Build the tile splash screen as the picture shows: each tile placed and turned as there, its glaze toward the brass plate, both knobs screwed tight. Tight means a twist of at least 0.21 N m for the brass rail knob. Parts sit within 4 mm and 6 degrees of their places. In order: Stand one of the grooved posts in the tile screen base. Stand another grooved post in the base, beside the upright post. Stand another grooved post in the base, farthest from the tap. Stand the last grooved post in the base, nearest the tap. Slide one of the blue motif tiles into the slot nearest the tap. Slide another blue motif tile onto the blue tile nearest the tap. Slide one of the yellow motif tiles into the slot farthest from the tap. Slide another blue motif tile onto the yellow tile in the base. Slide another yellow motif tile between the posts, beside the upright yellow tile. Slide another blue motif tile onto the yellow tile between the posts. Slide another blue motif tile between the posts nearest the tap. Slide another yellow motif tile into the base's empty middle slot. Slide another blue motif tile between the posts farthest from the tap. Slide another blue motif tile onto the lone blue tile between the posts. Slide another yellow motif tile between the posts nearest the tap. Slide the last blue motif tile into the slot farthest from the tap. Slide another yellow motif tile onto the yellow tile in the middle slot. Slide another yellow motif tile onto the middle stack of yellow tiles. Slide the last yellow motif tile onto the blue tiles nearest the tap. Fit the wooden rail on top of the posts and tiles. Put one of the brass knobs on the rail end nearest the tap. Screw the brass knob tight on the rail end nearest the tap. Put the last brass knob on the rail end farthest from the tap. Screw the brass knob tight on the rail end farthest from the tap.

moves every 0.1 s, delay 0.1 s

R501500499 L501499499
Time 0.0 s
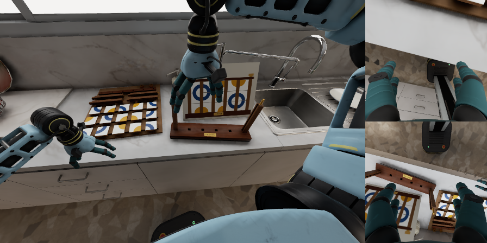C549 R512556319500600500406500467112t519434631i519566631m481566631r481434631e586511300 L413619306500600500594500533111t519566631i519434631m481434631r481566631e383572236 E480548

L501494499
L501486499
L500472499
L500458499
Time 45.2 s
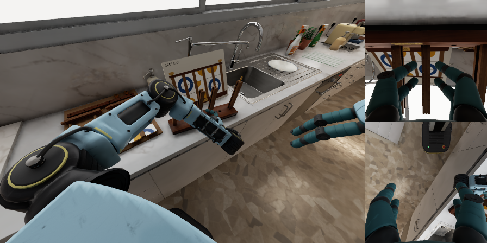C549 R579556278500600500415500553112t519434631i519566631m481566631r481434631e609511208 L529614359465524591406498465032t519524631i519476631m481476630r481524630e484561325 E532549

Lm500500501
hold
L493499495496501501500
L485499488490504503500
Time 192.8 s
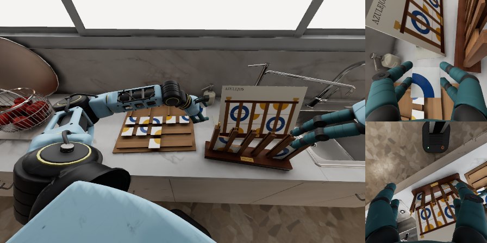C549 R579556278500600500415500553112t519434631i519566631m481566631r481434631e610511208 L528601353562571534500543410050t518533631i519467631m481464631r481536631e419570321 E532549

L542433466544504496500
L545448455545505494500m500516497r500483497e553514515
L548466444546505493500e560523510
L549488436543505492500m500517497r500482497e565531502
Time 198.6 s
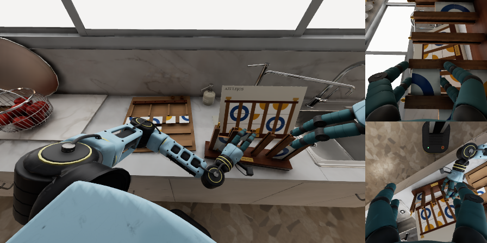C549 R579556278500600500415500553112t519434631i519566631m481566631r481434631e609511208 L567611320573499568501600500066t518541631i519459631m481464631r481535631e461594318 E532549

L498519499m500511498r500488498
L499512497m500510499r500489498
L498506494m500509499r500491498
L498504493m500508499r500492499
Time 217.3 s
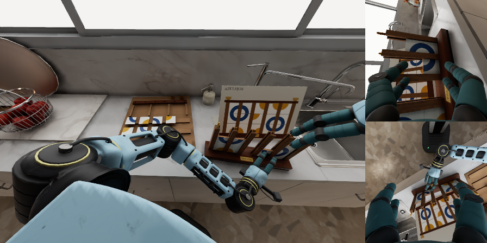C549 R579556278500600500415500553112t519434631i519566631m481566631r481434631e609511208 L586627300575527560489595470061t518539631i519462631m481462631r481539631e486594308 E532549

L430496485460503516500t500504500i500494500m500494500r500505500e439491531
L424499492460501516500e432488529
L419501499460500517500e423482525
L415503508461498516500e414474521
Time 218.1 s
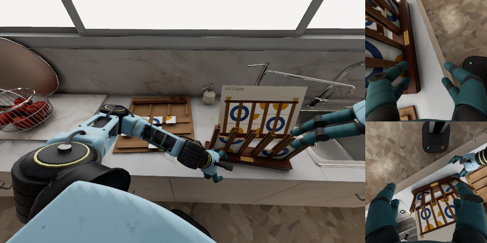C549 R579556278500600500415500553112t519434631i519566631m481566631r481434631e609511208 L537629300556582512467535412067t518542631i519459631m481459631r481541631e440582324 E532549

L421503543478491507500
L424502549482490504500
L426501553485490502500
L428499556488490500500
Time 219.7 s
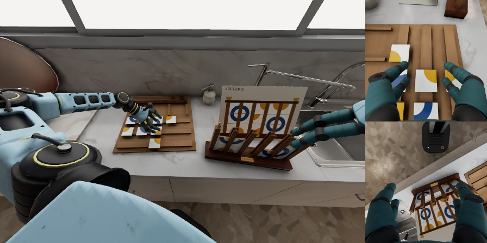C549 R579556278500600500415500553112t519434631i519566631m481566631r481434631e610511208 L467631359562579502503500400067t518542631i519458631m481459631r481541631e396551300 E532549

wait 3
L501499499
L502499498
L503499497
hold
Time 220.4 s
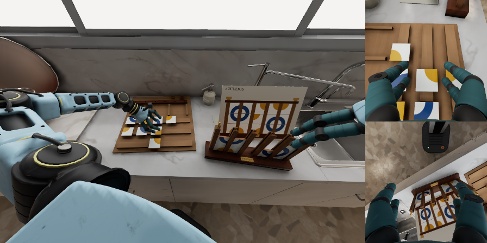C549 R579556278500600500415500553112t519434631i519566631m481566631r481434631e610511208 L467631359561579502503500400067t518542631i519458631m481459631r481541631e397552301 E532549

hold
hold
hold
L501507498
L501515498
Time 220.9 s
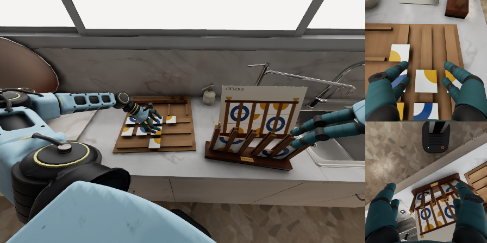C549 R579556278500600500415500553112t519434631i519566631m481566631r481434631e610511208 L467631359561579502503500400067t518542631i519458631m481459631r481541631e397552301 E532549

L501523498
L501525498
L500523499
L500519499
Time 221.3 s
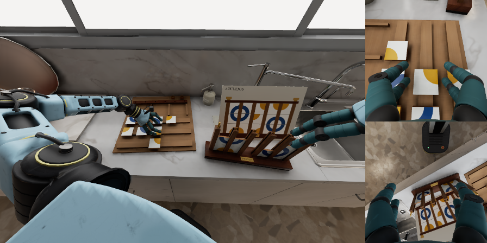C549 R579556278500600500415500553112t519434631i519566631m481566631r481434631e610511208 L467637359562579502503500400067t518542631i519458631m481459631r481541631e398554303 E532549

L500512498
hold
hold
hold
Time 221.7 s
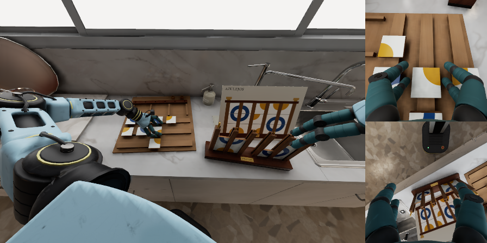C549 R579556278500600500415500553112t519434631i519566631m481566631r481434631e610511208 L467642358562579502503500400067t518542631i519458631m481459631r481541631e399555304 E532549

L500499499
hold
Lt500494500i500505500m500505500r500495500
hold
Li500505500m500505500
Lt500496500i500505500m500505500r500495500
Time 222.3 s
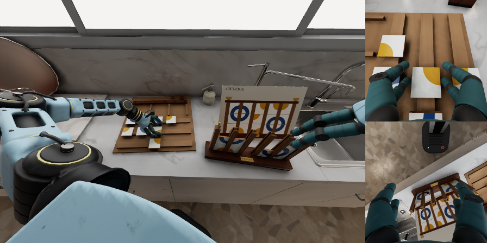C549 R579556278500600500415500553112t519434631i519566631m481566631r481434631e610511208 L467642358561579502503500400060t518538631i519461631m481461631r481539631e399555304 E532549

Lt500496500i500506499m500506499r500494499
Lt500488498i500519496m500520496r500480496
Lt500480495i500530491m500533491r500467491
Lt500502501i500497501m500502500r500498500
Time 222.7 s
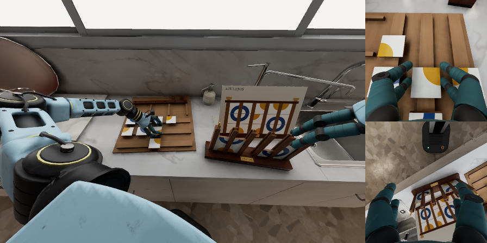C549 R579556278500600500415500553112t519434631i519566631m481566631r481434631e610511208 L467642359561579502503500400046t518531630i519469630m481464631r481536631e399555304 E532549

Lm500502500r500498500
Lr500497500
Lm500504500
Lm500505500r500495500
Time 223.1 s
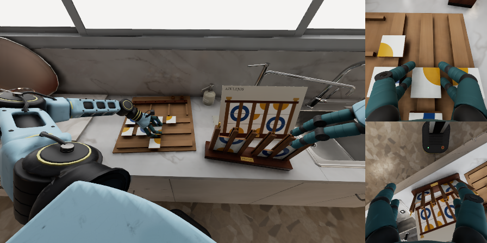C549 R579556278500600500415500553112t519434631i519566631m481566631r481434631e610511208 L467642358561579502503500400046t518532631i519470631m481464631r481537631e399555304 E532549

L501496499r500494500
L501490499m500506500
L500483499r500493500
L500477498m500507500
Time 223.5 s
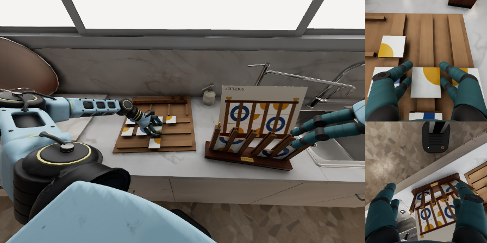C549 R579556278500600500415500553112t519434631i519566631m481566631r481434631e610511208 L467642359561579502503500400050t518533631i519467631m481463631r481536631e399555304 E532549

L500478498m500508500
Lr500492499
L500492499500500499500
Lm500509499r500491499
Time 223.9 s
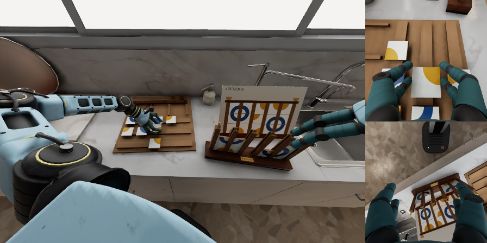C549 R579556278500600500415500553112t519434631i519566631m481566631r481434631e610511208 L467635358561579502503500400050t518533631i519467631m481464632r481536632e397553302 E532549

hold
Lm500510499
L503498498501500500500m500510498r500490498
L512494499503501501500m500511498
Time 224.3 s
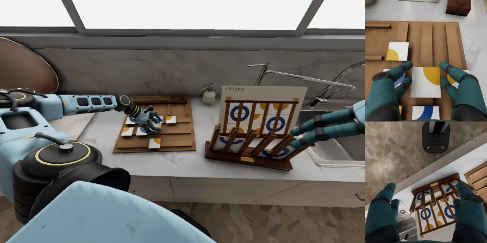C549 R579556278500600500415500553112t519434631i519566631m481566631r481434631e610511208 L467635359562578502503500400050t518533631i519467631m481464632r481536632e397553302 E532549

L525489501507503501500r500489498
L542483502512506502500m500512498
L556480501517508503500
L568480490523511503500m500512498r500488498
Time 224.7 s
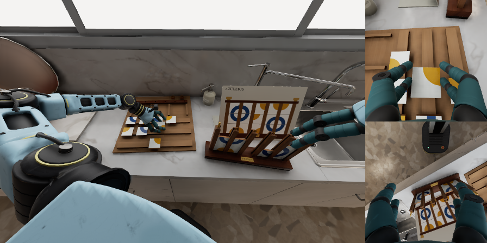C549 R579556278500600500415500553112t519434631i519566631m481566631r481434631e610511208 L476632359561579506499508400050t518533631i519467631m481464631r481536631e398553303 E532549

L575482476528514502500m500512498
L574487457530515500500m500513498r500487498
L571491442531515498500
L564496429530514495500r500486498e514517513
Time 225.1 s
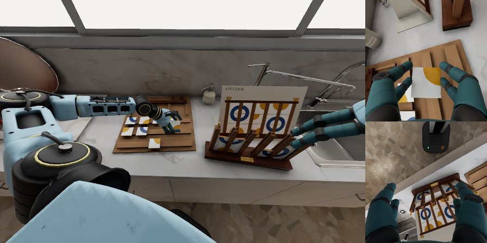C549 R579556278500600500415500553112t519434631i519566631m481566631r481434631e610511208 L497627352560577520485535408050t518533631i519467631m481465631r481536631e401556307 E532549

L560497423530512493500m500514498
L556497420529511491500r500485498
L554495419528509490500
L554491421527507488500r500484498
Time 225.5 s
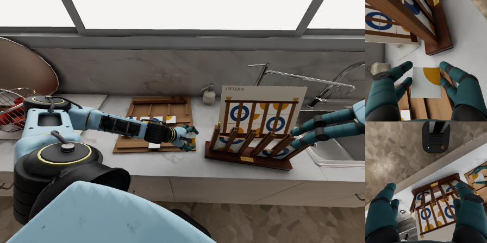C549 R579556278500600500415500553112t519434631i519566631m481566631r481434631e610511208 L516628329567566534475563426050t518533631i519467631m481465631r481536631e406564312 E532549

L555487423527505487500m500515498e554574506
L559480428527502486500e567579498
L562474434527500486500r500483498e579577490
L566466446527498486500m500516498e587567483
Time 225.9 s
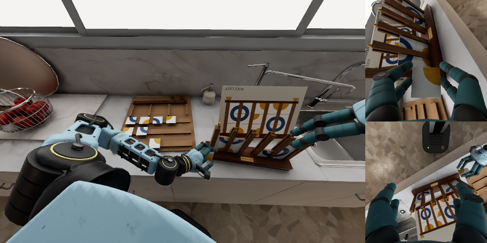C549 R579556278500600500415500553112t519434631i519566631m481566631r481434631e610511208 L534624306577545546481584449050t518533631i519467631m481465631r481536631e421585315 E532549

L570459460526496487500m500516497r500482497e590552481
L572451479524495487500e588533483
L571447496521494488500m500517497e582515488
L568445513518494490500r500481497e572500495
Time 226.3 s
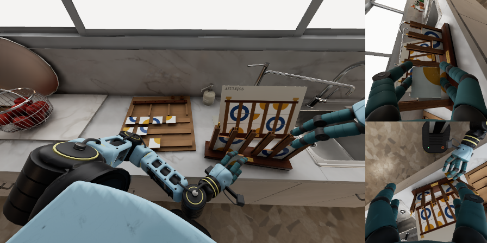C549 R579556278500600500415500553112t519434631i519566631m481566631r481434631e609511209 L556610295579518559496597474050t518533631i519467631m481465631r481536631e449604309 E532549

L564445526516493491500e562489500
L556451534513494493500m500518497r500481496e549484504
L546458538511495494500r500480496e537481507
L534472538509497496500e523483509
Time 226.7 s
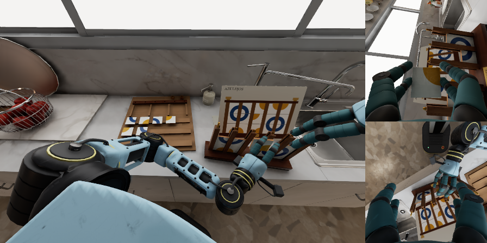C549 R579556278500600500415500553112t519434631i519566631m481566631r481434631e609511209 L576594302575500566508599491050t518533631i519467631m481465631r481535631e470603308 E532549

L523484537507498497500e512486510
L514496533m500519497r500479496
L507504528m500519497
L502505519m500520496r500479495
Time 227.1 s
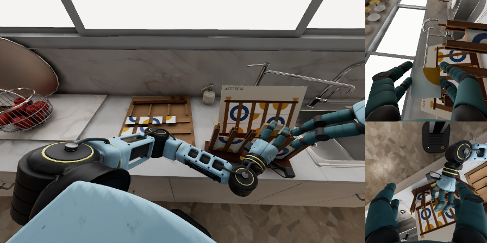C549 R579556278500600500415500553112t519434631i519566631m481566631r481434631e609511208 L584588313573493568511599498050t518533631i519467631m481465631r481535631e476599310 E532549

L500504511
Lr500478495
Lm500521496
hold
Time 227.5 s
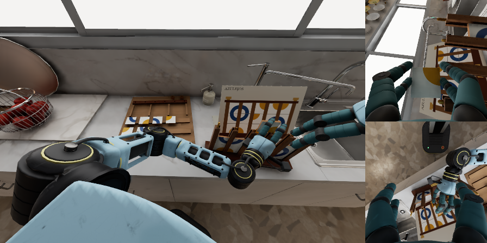C549 R579556278500600500415500553112t519434631i519566631m481566631r481434631e609511208 L585590316573493568511599499050t518533631i519467631m481465631r481535631e475598311 E532549

Lr500478495
Lr500477495
Lm500522496
L497499500m500522495
L496499500m500523495
Lr500476495
hold
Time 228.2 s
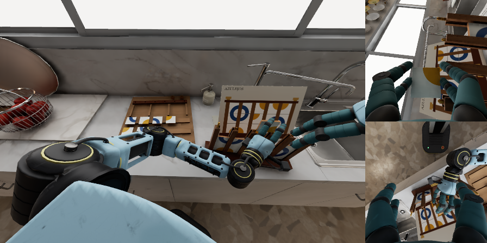C549 R579556278500600500415500553112t519434631i519566631m481566631r481434631e609511208 L584590317573493568511599498050t518533631i519467631m481465631r481535631e475598311 E532549

L498500500
Lm500524495r500476495
Lr500475494
Lm500524494
Lm500525494
L499501499
L500502499501500500500r500474494
L500504499
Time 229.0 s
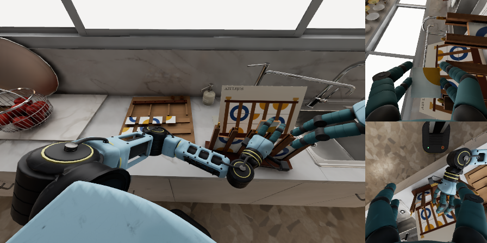C549 R579556278500600500415500553112t519434631i519566631m481566631r481434631e609511208 L584590317573493568511599498050t518533631i519467631m481465631r481535631e474598311 E532549

L499504499m500526494
L498505499
L497505499r500473494
L497505500r500473494
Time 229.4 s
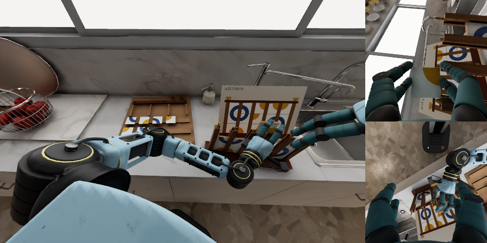C549 R579556278500600500415500553112t519434631i519566631m481566631r481434631e609511208 L585592317573492568511599499050t518533631i519467631m481465631r481535631e474598311 E532549

L497506500500500501500m500527493r500473493
L499506500501500502500
L500506499501500504500r500472493
L500506499501500505500
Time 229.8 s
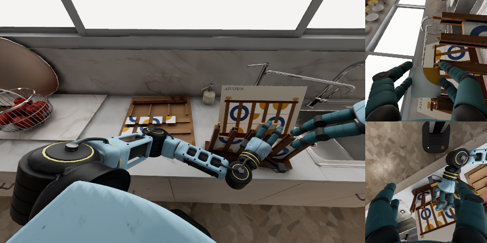C549 R579556278500600500415500553112t519434631i519566631m481566631r481434631e609511208 L584593317573493568510599499050t518533631i519467631m481465631r481535631e474599310 E532549

L500506499501500505500m500528493
L500507499501500505500
L500507499501500504500r500471493
L500507499500500503500
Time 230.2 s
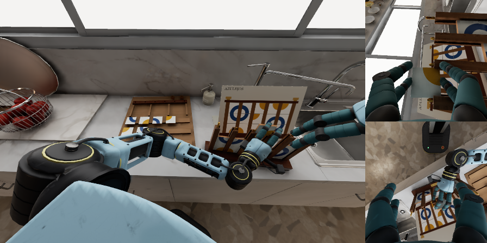C549 R579556278500600500415500553112t519434631i519566631m481566631r481434631e609511208 L585596316574496568505600501050t518533631i519467631m481465631r481535631e474599310 E532549

L500506500500500503500m500529493r500471493
L499504500m500529492r500470492
hold
hold
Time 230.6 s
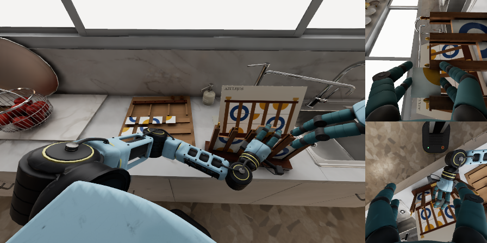C549 R579556278500600500415500553112t519434631i519566631m481566631r481434631e609511208 L585598317574498568501600501050t518533631i519467631m481465631r481535631e474599310 E532549

Lm500530492
L499499499
Lt500503500i500497500m500528493r500471493
L499501499t500515500i500485500m500516498r500483498e502497501
L498504499t500523500i500477500m500505502r500495502
L498509499m500501503r500498503
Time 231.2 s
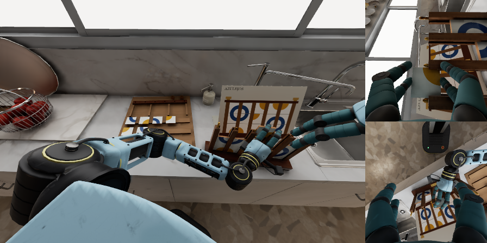C549 R579556278500600500415500553112t519434631i519566631m481566631r481434631e609511208 L585599316574499568501600501058t518538632i519463631m481465631r481535631e474599310 E532549

L498514500m500497502r500502502
L499520500m500493501r500505501
L499524500m500490500r500509500
L499529499m500485498r500511499
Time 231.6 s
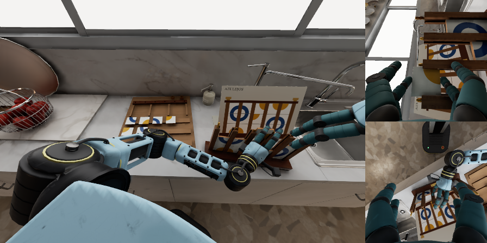C549 R579556278500600500415500553112t519434631i519566631m481566631r481434631e609511208 L585603317574499568501600501096t518556631i519444631m481462634r481539634e474600309 E532549

L498532499m500486498r500512499e501506493
L498534499m500489498r500511498e502506493
L498534499r500509498
L499533499m500497499r500507498
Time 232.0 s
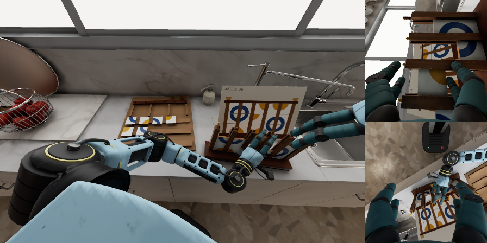C549 R579556278500600500415500553112t519434631i519566631m481566631r481434631e609511208 L585612317574498568501600501096t518557631i519444631m481447632r481552633e474602307 E532549

L499532500
L498529500r500502499
L498526499
L498520499r500499500
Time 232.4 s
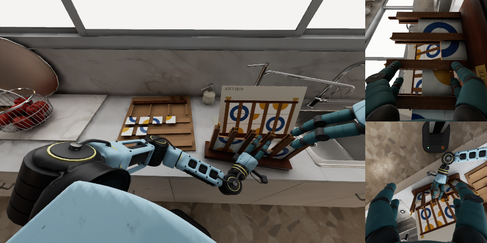C549 R579556278500600500415500553112t519434631i519566631m481566631r481434631e609511208 L585623316574498568501600501097t518557631i519444631m481444631r481560631e475604304 E532549

L499514499r500498500
L498509498
L498504495r500497501
L497501493
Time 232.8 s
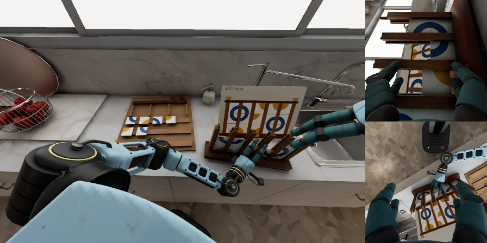C549 R579556278500600500415500553112t519434631i519566631m481566631r481434631e609511208 L585628316574498568501600501097t518557631i519444631m481444631r481559630e475605302 E532549

L497500491r500498501
L497499490r500498500
L497499488
L497498485e503501497
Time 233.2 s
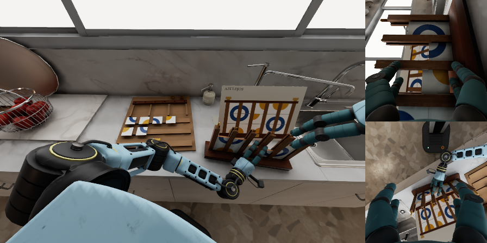C549 R579556278500600500415500553112t519434631i519566631m481566631r481434631e609511208 L585629314574499568501600501097t518557631i519444631m481444631r481557631e475606301 E532549

L496497480e503502496
L496497482r500501500
hold
hold
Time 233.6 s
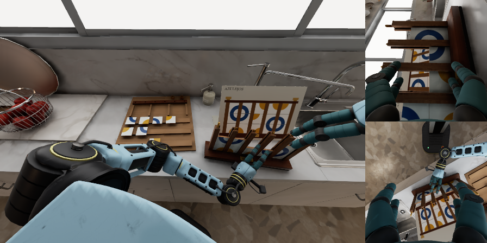C549 R579556278500600500415500553112t519434631i519566631m481566631r481434631e609511208 L584628309574499568501600501097t518557631i519444631m481444631r481555631e476607300 E532549

hold
hold
L489493498497500503500t500499500i500502500m500502500r500498500
L479485495493501506500t500489500i500511500m500511500r500488500
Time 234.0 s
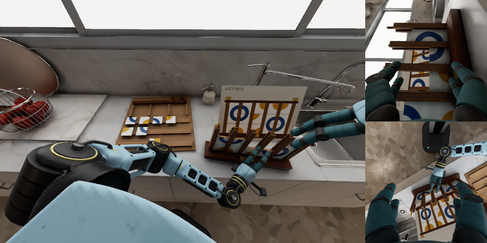C549 R579556278500600500415500553112t519434631i519566631m481566631r481434631e609511208 L584628308574499568501600501096t518557631i519444631m481444631r481556631e476607300 E532549

L468471490489502511500m500511500
L462459487485503515500t500489500i500511500m500511500r500488500e468492523
L455446491481503519500t500498500i500505500m500505500r500495500e470486527
L449438498477502521500t500487499i500521499m500521499r500479499e474481529
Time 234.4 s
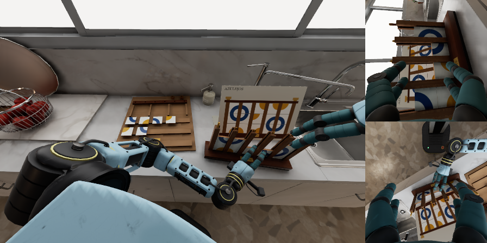C549 R579556278500600500415500553112t519434631i519566631m481566631r481434631e609511208 L574620305574517565488599488074t518545632i519455631m481455631r481545631e468606304 E532549

L443438511474500522500t500497500i500504500m500505500r500495500e475478528
L440442523473497520500t500484498i500522497m500522497r500477497e475476527
L437451536473495517500t500503500i500493500m500493500r500507500
L435461546473492514500
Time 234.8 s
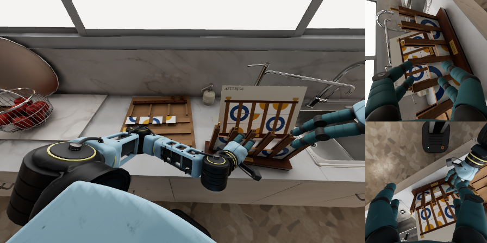C549 R579556278500600500415500553112t519434631i519566631m481566631r481434631e609511209 L557602309566550556467586462048t518534631i519469631m481470631r481529631e459600313 E532549

L434472554474490511500i500488500
L434481558475488508500r500507500
L434491560476487505500
L433498561477487502500e434478495
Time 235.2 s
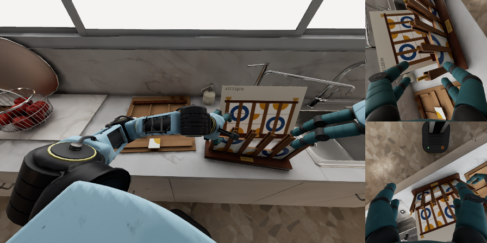C549 R579556278500600500415500553112t519434631i519566631m481566631r481434631e609511208 L537594325554572544463567436066t518541631i519459631m481459631r481541631e445593318 E532549

L433506561478487500500
L433511561478487498500
L433517559479487497500
L433522557480487495500
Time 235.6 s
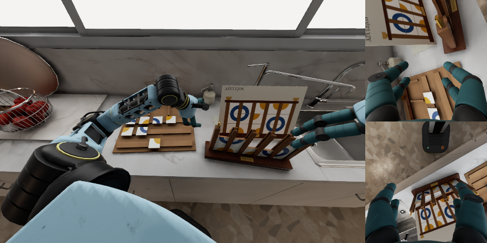C549 R579556278500600500415500553112t519434631i519566631m481566631r481434631e610511208 L517597344549581531473548417066t518541631i519458631m481459631r481541631e425586316 E532549

L433527554481488494500
L433531552482488493500
L433535549482489493500e479497480
L434539546483489492500
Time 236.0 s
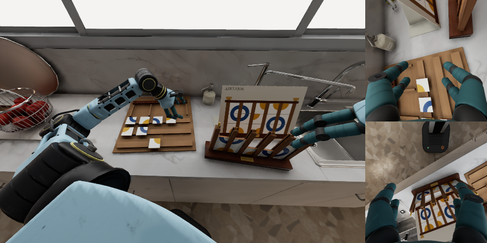C549 R579556278500600500415500553112t519434631i519566631m481566631r481434631e610511208 L496606362551584519487530406066t518541631i519458631m481459631r481541631e409580308 E532549

L437543540483490492500
L441545535484491492500
L449544527486493493500
L458540520488495494500
